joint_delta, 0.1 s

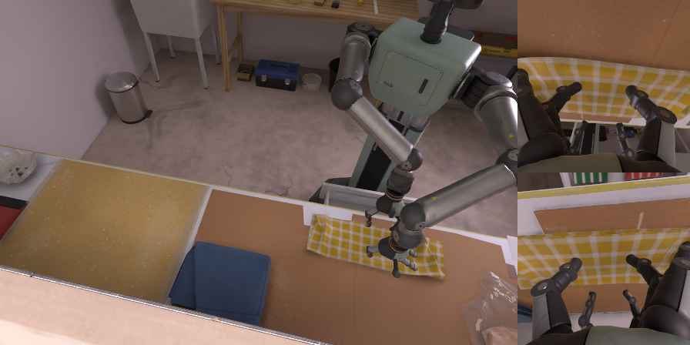R joints 93 -18 -112 77 -62 -5 68, 475 200 906, 21 12 -97, -47 88 0, 67, tips 0 -43 145, 23 103 129, 0 42 147, -23 102 129. L joints 99 32 -124 77 -65 22 -106, 582 264 907, -13 -6 -99, 48 -88 -1, 67, tips 0 43 145, 23 -102 129, 0 -41 146, -23 -102 129. Torso joints 788. Base. Camera 1211 222 1979, -47 -39 -79, -65 76 1

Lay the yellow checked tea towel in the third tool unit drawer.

R497493496492498500499501t500500500i500500500m500500500r500500500 L497500500499503498500501t500501500i500500500m500500500r500500499 B500500500
